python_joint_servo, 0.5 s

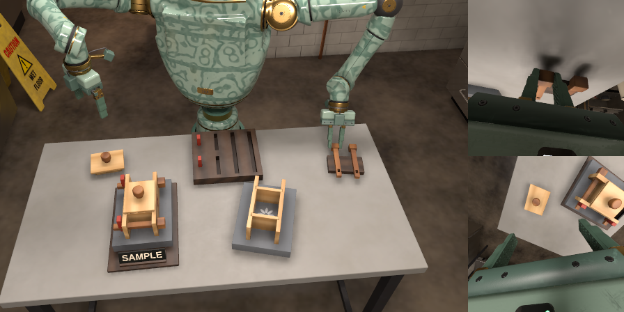R joints 120 44 -107 96 -107 109 -135, 481 -236 1169, 0 0 -100, 51 86 0, 110. L joints 34 107 -104 130 -21 -36 131, 202 482 888, 52 9 -85, -16 99 1, 25. Torso joints 393. Base. Camera 1300 371 1968, -66 -15 -74, -23 97 0
right.servo_j([2.095, 0.765, -1.863, 1.681, -1.867, 1.900, -2.352])
right.gripper.move(0.110)
left.servo_j([0.594, 1.876, -1.810, 2.271, -0.375, -0.634, 2.287])
left.gripper.move(0.025)
torso.move(0.393)
base.move(0.000, 0.000, 0.000)

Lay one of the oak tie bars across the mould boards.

right.servo_j([2.095, 0.764, -1.863, 1.679, -1.867, 1.900, -2.353])
left.servo_j([0.506, 1.954, -1.589, 2.254, -0.397, -0.373, 2.091])
left.gripper.move(0.000)
